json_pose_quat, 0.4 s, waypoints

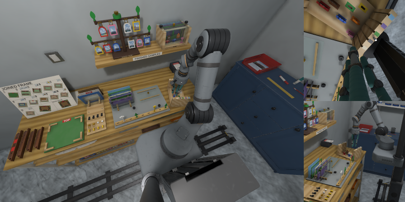R 424 -215 189, -1 6 -100, -48 -87 -5, 28. Camera 6 145 864, 51 -18 -84, -34 -94 0
{"arm": {"position": [0.424, -0.215, 0.189], "rotation": [0.027, -0.968, 0.249, 0.015], "gripper": 0.028}}

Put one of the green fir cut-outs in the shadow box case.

{"arm": {"position": [0.400, -0.155, 0.179], "rotation": [0.047, -0.992, -0.119, -0.003]}}
